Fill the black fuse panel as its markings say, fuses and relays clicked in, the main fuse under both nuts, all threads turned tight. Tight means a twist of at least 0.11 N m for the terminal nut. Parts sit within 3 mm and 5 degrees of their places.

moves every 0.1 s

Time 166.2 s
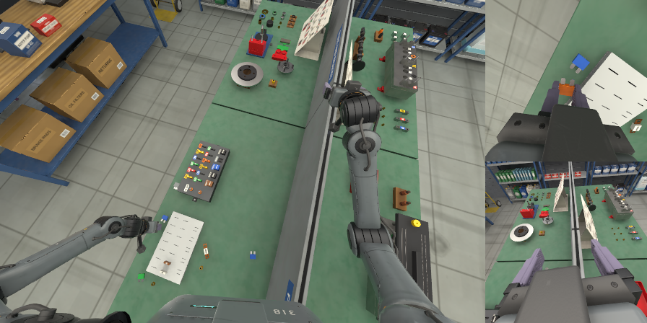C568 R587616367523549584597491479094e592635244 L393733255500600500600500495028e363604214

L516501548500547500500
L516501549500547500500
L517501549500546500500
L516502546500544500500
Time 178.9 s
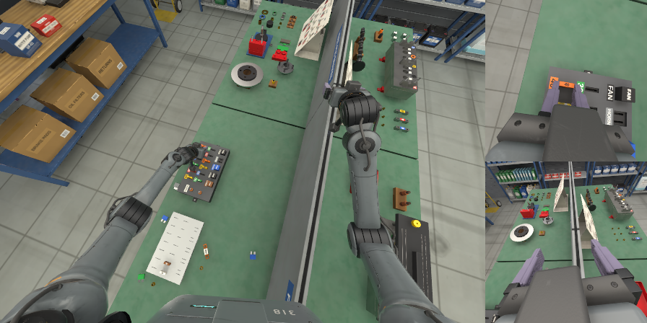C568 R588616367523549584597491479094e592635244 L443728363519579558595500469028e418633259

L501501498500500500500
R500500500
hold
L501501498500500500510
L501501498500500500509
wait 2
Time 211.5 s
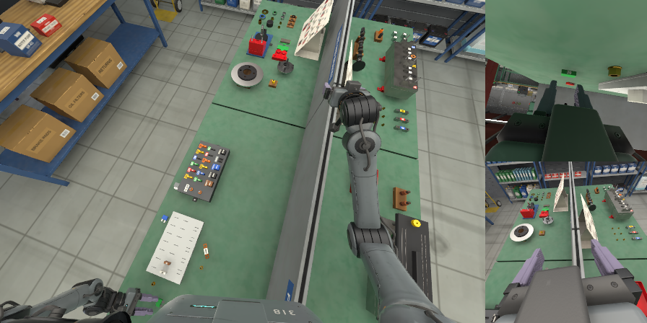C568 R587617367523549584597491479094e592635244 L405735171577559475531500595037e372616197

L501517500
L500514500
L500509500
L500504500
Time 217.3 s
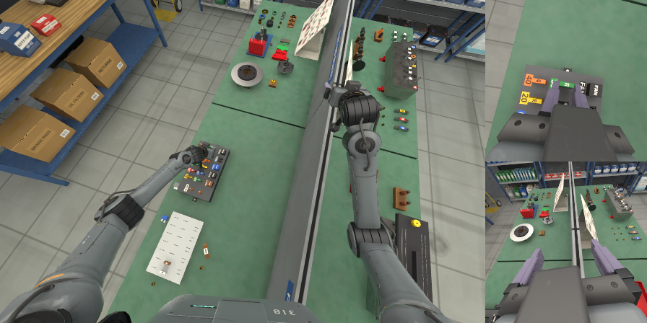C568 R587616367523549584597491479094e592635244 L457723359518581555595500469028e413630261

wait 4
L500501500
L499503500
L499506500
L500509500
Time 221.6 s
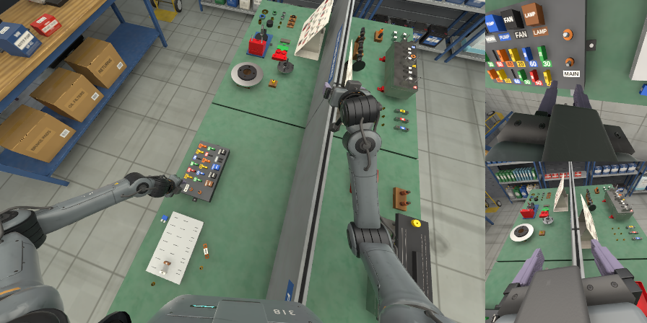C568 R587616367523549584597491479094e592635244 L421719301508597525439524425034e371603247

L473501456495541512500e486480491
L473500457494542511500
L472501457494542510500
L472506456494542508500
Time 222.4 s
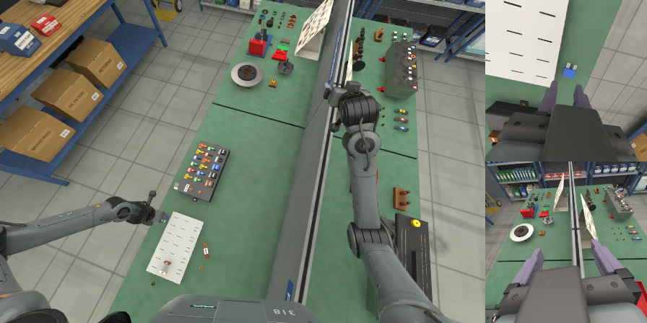C568 R587617367523549584597491479094e592635244 L398730265501600502405500531034e364595239

L492526486497514501500
L497517494499506500500
L499508498
L499503500
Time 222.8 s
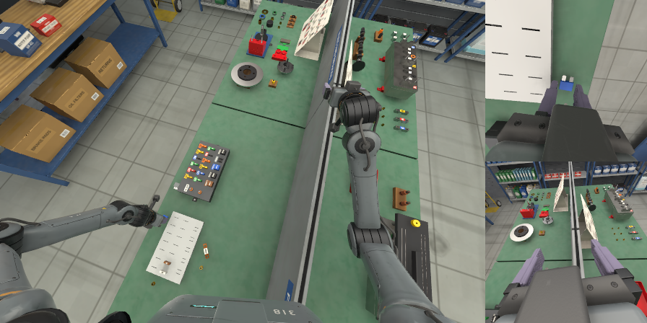C568 R587617367523549584597491479094e592635244 L397736262500600500408500539034e367600240

hold
hold
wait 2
L500501500500501500503
L500504500
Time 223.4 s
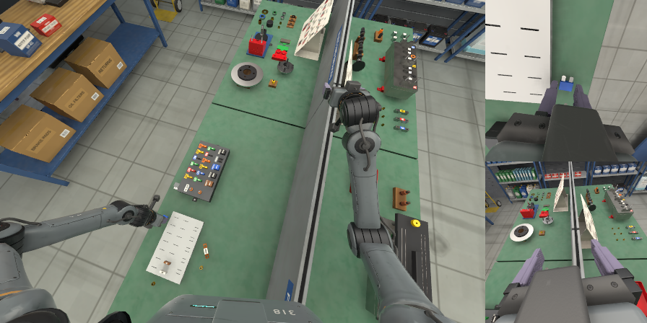C568 R587617367523549584597491479094e592635244 L397736262500600500408500540034e367600240

L500508500
L499512501
L499512501500501501500
L500510500
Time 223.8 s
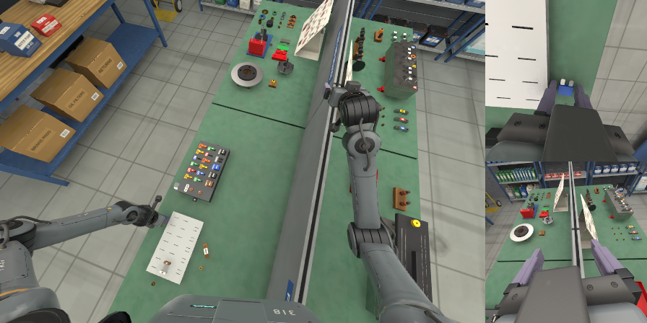C568 R587617367523549584597491479094e592635244 L397741263500600500409500540037e369603241

L500507499500500500500
L500504500
hold
hold
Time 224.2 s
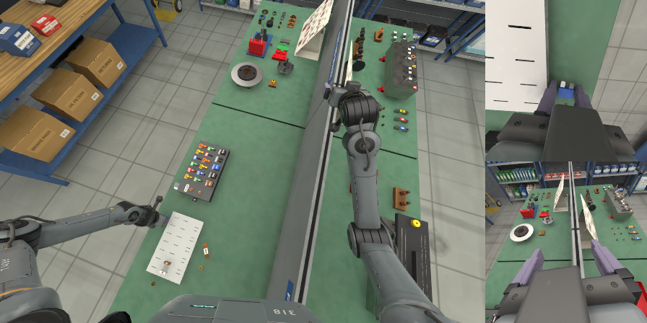C568 R587617367523549584597491479094e592635244 L397743263500600500409500540037e370605242

hold
L499500500500500500463
hold
hold
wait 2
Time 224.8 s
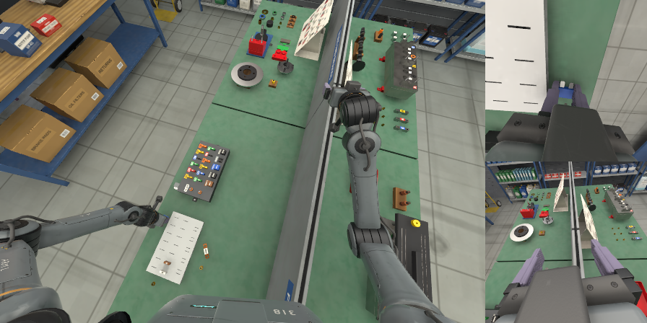C568 R587617367523549584597491479094e592635244 L397743263500600500409500540028e370605242

hold
L500499500
L500493500
L500487500e494489501
L501480500500499500500
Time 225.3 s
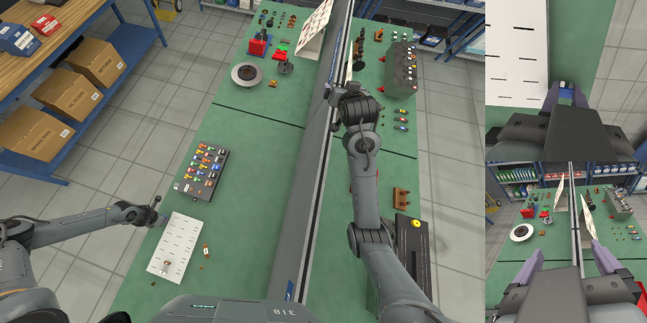C568 R587617367523549584597491479094e592635244 L397739263500600500408500540028e369602242

L501476501500497500500
L501483503500491500500
L502493506500482500500
L504499510500470500500
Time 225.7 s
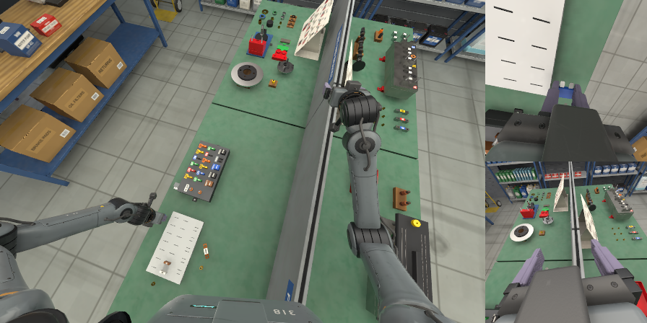C568 R587616367523549584597491479094e592635244 L397732264500600500402500520028e366598240

L505501514500461500500
L505501516500456500500
L506501516500454500500
L506501516500454500500
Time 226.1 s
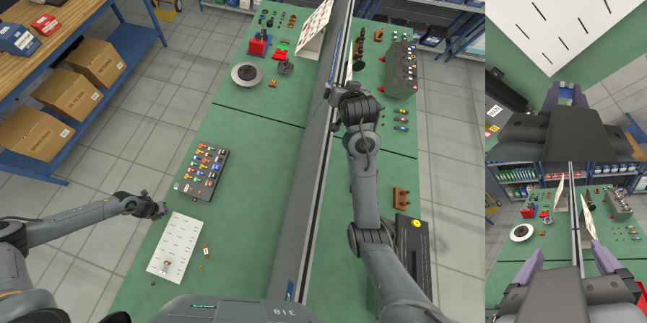C568 R587616367523549584597491479094e592635244 L400733271500600500411500455028e368601241

L505501515500454500500
L505501516500453500500
L506501516500453500500e507508505
L505501516500454500500
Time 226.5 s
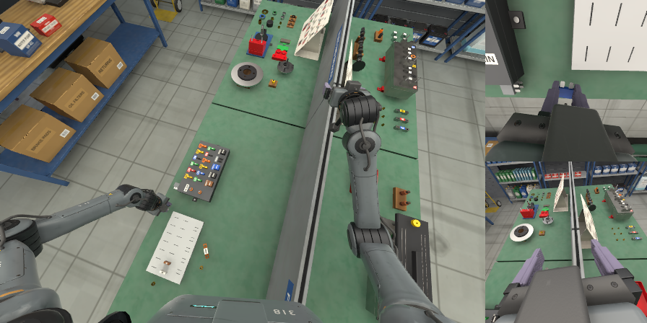C568 R587616367523549584597491479094e592635244 L402733278500600500461500408028e370605242

L505501517500454500500
L505502515500454500500
L506502515500456500500
L504505512500464500500
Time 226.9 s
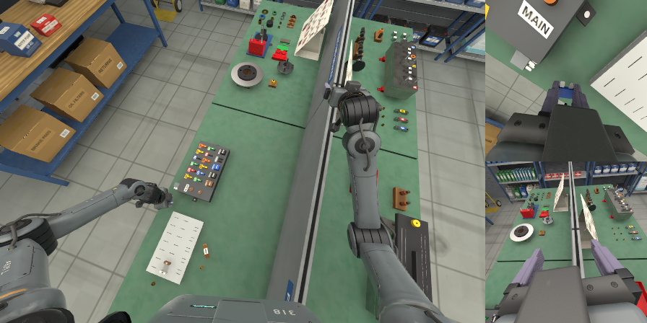C568 R587617367523549584597491479094e592635244 L404734285500600500527500404028e373610243

L503510509500474500500
L502516504500485500500
L501519501500494500500
L500515500
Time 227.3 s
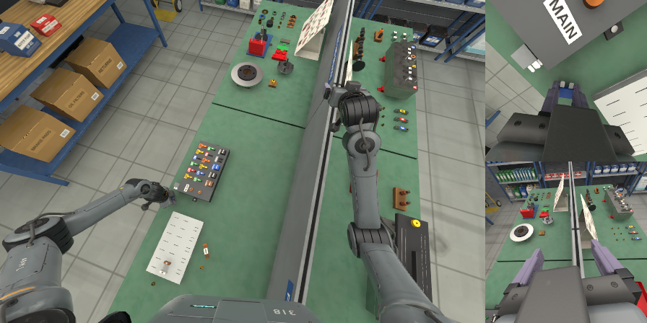C568 R588617367523549584597491479094e592635244 L405741287500600500545500411028e378615243

L500508500
hold
hold
hold
L499500501500500500510
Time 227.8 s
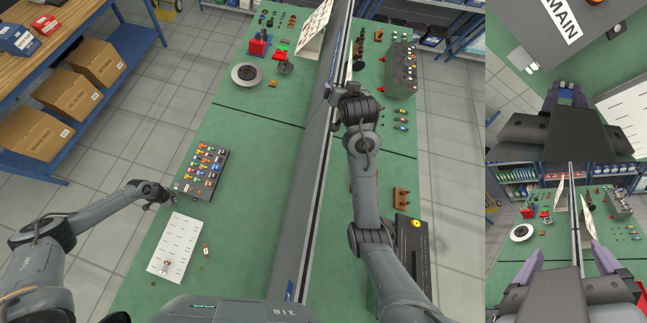C568 R587617367523549584597491479094e592635244 L405743287500600500545500411028e379617244

L500500501500500500509
L500500500
hold
hold
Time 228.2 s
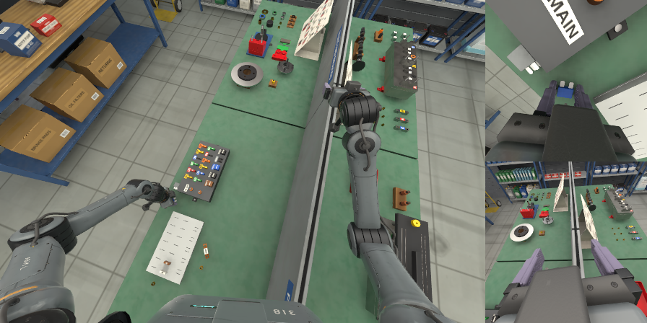C568 R587617367523549584597491479094e592635244 L405743287500600500545500411037e379617244

hold
L500497500
L500492500
L500484501
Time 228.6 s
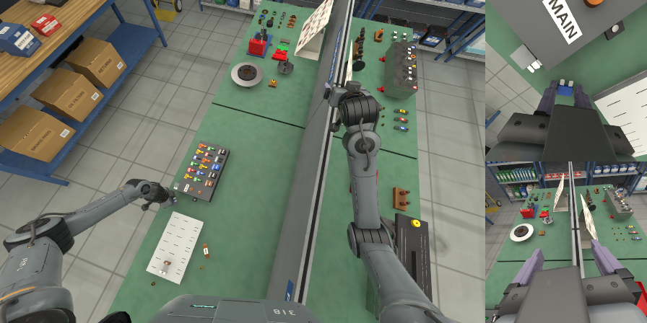C568 R587617367523549584597491479094e592635244 L405740287500600500545500411037e378616243

L500477500
L500478500501504499500e487484499
L500487499501510498500
L500495500503518495500
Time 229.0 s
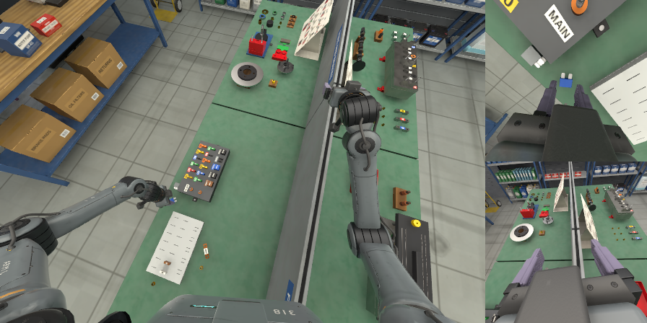C568 R587616367523549584597491479094e592635244 L405732287503600502535501406037e373610243

L500498500505529493500
L499499499508537492500
L499498500510540492500
L499498499512541492500
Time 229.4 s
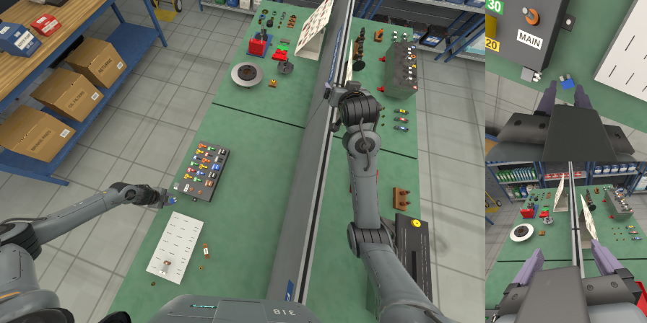C568 R587616367523549584597491479094e592635244 L405732287517598509481512403037e369605240

L500498500515541493500
L499498499516540494500
L499498499517540495500
L499497500520539496500
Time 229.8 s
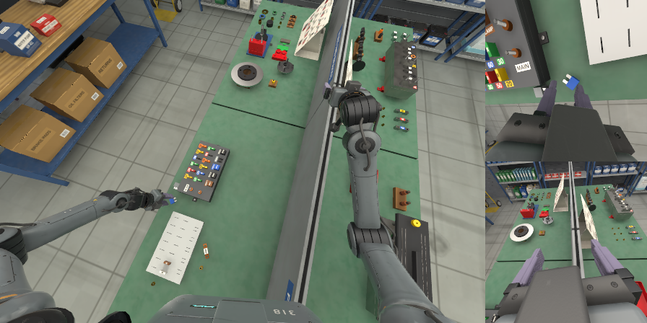C568 R587616367523549584597491479094e592635244 L404731287532593516437533430037e367602237

L500497500522538496500
L499497499523538497500
L498497500524537499500
L499497500526535499500
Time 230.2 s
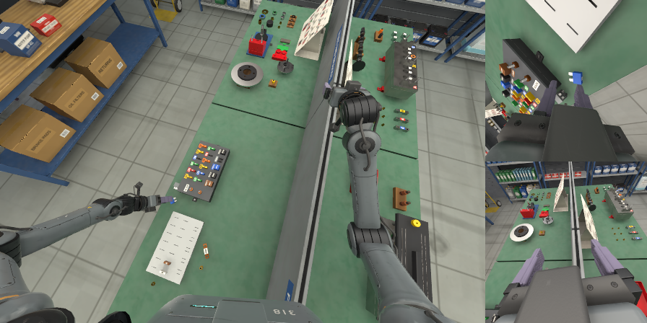C568 R587616367523549584597491479094e592635244 L404729287549583525414551498037e366602235

L500497499527534500500e502503502
L499497499529533501500
L498496501530532501500
L499497499531530502500
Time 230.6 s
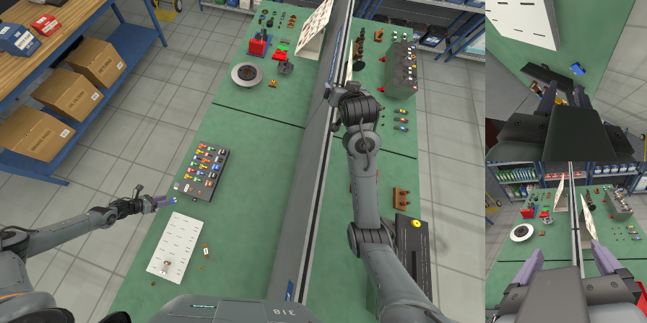C568 R587617367523549584597491479094e592635244 L403728286562571532428536559037e367604236

L499496499532528502500
L499498499529524502500
L499501499523518502500
L500505500516511502500
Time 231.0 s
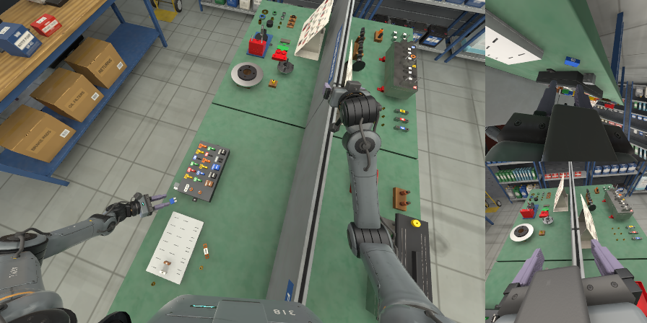C568 R587617367523549584597491479094e592635244 L403728286571560536452504588037e371610235

L500510500508505501500
L500511500503502500500
L500507500
L500503500
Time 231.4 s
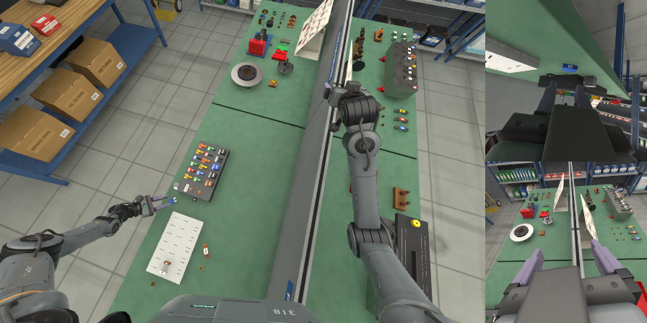C568 R587617367523549584597491479094e592635244 L403731286572559537455500589037e375617234

hold
hold
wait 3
L500503500
L500506500
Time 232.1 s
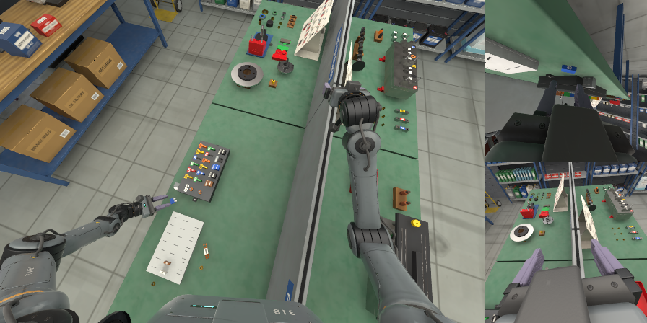C568 R587617367523549584597491479094e592635244 L403732286572559537455500589037e375617234

L500512500
L500517500
L501517500
L501513500
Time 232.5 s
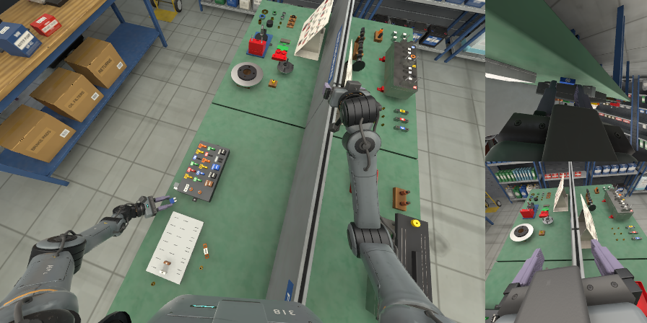C568 R588617367523549584597491479094e592635244 L403739286572559537455500589037e382625233

L500508500
L499505499
L499502500
hold
hold
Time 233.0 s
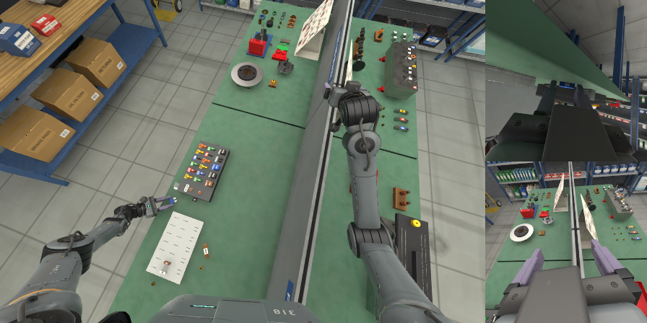C568 R587617367523549584597491479094e592635244 L403740286572558537455500589037e386628233

L500501500500500501463
hold
hold
hold
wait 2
